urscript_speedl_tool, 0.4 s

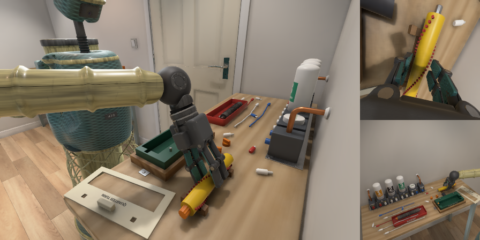R 63 296 329, 36 89 -27, 71 -45 -54, 47. Camera 335, -1 41 91, 100 3 0

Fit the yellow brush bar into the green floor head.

speedl(in_tool([0.000, -0.001, 0.003, 0.00, 0.00, 0.00]), a=5)
rq_move(246)
